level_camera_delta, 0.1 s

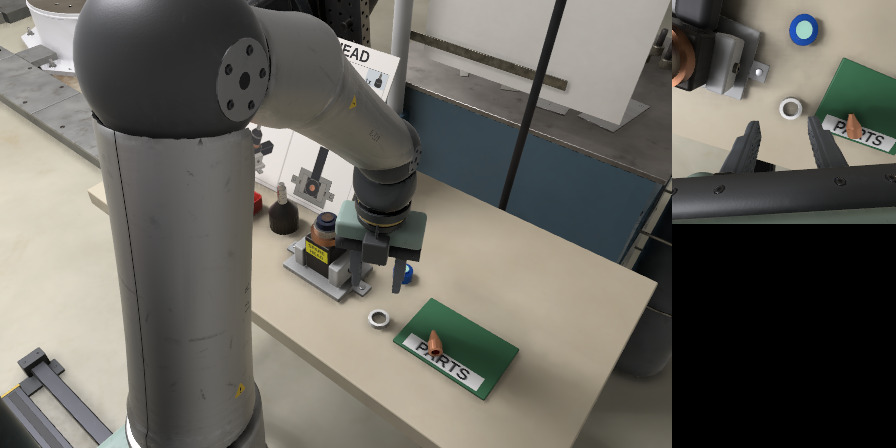R 59 589 521, 0 100 0, 97 0 -24, 47. Camera 674, 0 68 73, 100 0 0

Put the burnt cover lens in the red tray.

R480460527500500500500
